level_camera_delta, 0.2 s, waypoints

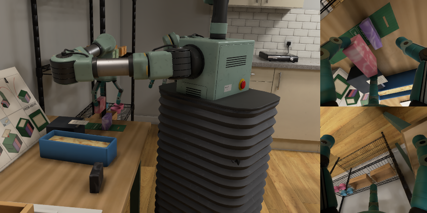R 32 338 1405, -10 99 1, -90 -9 -43, 142, tips 0 -82 147, 71 41 147, -71 41 147. L -221 349 1209, 0 100 -1, 100 0 -10, 91, tips 0 53 147, 47 -27 147, -47 -27 147. Base. Camera 1258, 1 29 96, 100 -4 0

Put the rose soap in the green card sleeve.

R500500499t500500500i500500500m500500500 L503509511501499500485t500500500i490502500m510502500 B500500500
